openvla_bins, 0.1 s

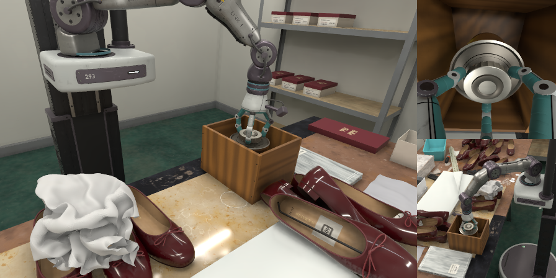R 124 -14 754, -7 90 44, -97 4 -23, 66, tips 0 -39 122, 35 20 123, -34 20 123. Camera 455, 5 -90 -44

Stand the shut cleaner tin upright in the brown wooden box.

128 122 125 128 128 128 215 128 128 128 128 128 128 128 128 128
